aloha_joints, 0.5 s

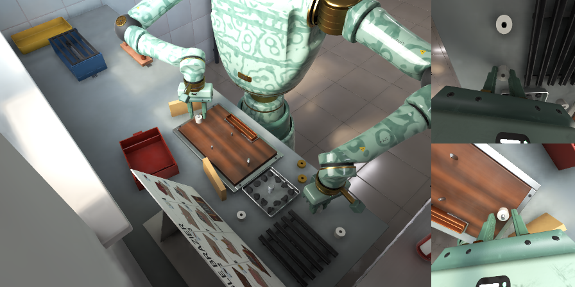R joints 73 28 -94 123 90 -104 96, 348 -62 57, 9 5 -99, 55 -84 0, 35. L joints 89 76 -110 103 101 -74 -67, 405 437 35, 0 0 -100, 89 -46 0, 24. Torso joints 309. Base. Camera 865 490 828, -46 -42 -78, -63 78 -5
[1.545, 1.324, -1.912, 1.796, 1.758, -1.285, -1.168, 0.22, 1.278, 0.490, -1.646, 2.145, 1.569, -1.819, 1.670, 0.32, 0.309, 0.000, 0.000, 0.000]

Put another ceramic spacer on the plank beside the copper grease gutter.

[1.596, 1.291, -1.885, 2.138, 1.714, -1.464, -0.886, 0.00, 1.393, 0.380, -1.522, 1.808, 1.828, -1.885, 1.123, 0.27, 0.309, 0.000, 0.000, 0.000]
